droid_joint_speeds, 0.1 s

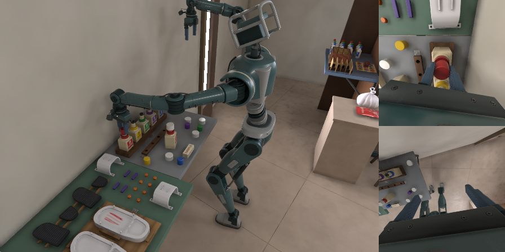R joints 141 27 -128 64 -46 102 -154, 505 -238 463, 0 0 -100, 0 -100 0, 110. L joints 87 50 -90 47 -90 87 -105, 562 491 147, 0 1 -100, 98 -22 0, 33. Torso joints 408. Base. Camera -225 1368 985, 34 -74 -58, -91 -42 1

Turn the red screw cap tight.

[0.00, 0.01, 0.00, 0.01, 0.00, 0.00, 0.00, 0.00, -0.01, -0.05, 0.03, -0.08, -0.01, 0.06, -2.21, 1.00, 0.000, 0.000, 0.000, 0.00]
